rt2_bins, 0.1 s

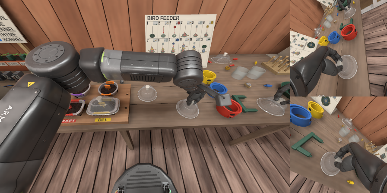R 407 -629 54, 0 0 -100, 100 0 0, 9, tips 15 36 124, 24 57 125, 6 62 125, -9 40 59, -21 39 53. L 414 -221 54, 0 0 -100, -50 87 0, 10, tips 15 -35 124, 24 -60 125, 6 -60 125, -10 -41 58, -21 -40 53. Base. Camera 174 -7 395, 63 -3 -77, -4 -100 1

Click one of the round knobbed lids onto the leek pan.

0 128 128 136 128 128 128 255 128 128 128 128 128 128 128 128 128 128 128 128 128 128 128 128 128 136 128 128 128 255 128 128 128 128 128 128 128 128 128 128 128 128 128 128 128 128 128 128
